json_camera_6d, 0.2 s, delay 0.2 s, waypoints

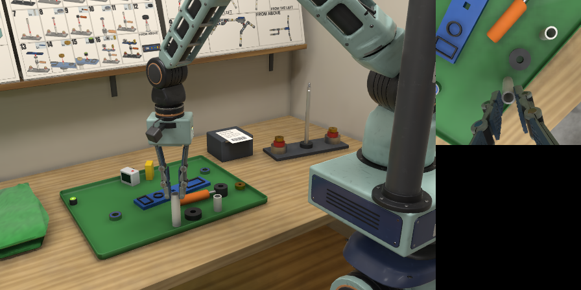R -101 103 1022, 2 93 37, 100 0 -7, 21. Base. Camera 568, -2 -93 -36
{"arm": {"position": [-0.101, 0.103, 1.022], "rotation": [0.065, -0.370, 0.927, 0.998, 0.003, -0.068], "gripper": 0.021}, "base": [0.000, 0.000, 0.000]}

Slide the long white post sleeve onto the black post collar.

{"arm": {"position": [-0.100, 0.085, 1.019], "rotation": [0.065, -0.374, 0.925, 0.998, 0.002, -0.070], "gripper": 0.011}, "base": [0.000, 0.000, 0.000]}
